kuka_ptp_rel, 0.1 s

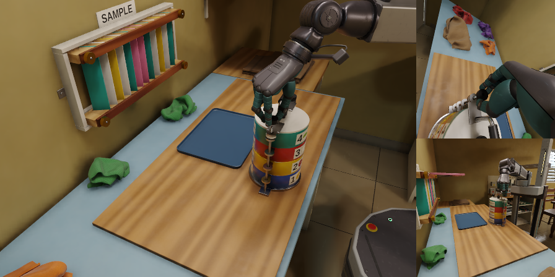R joints -12 95 139 14 -61 -24, 736 207 251, 0 0 -100, 84 55 0, 18, tips 15 29 122, 23 63 123, 6 62 123, -8 29 64, -17 31 57. Torso joints 694. Base. Camera 817 840 640, 8 -81 -58, -100 -9 -2

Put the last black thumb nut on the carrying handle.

PTP_REL {A1 -0.02, A2 -0.39, A3 -0.2, A4 0.04, A5 0.38, A6 -0.08}
GRIP(3.4)
